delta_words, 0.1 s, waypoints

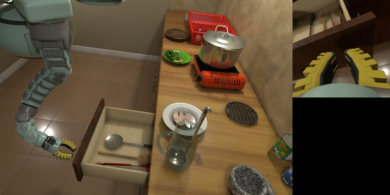R -288 818 516, 88 47 -9, -20 19 -96, 15. Camera 932, 6 65 76, 100 -9 0

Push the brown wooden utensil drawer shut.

R up 1 tipaway 0 close 2
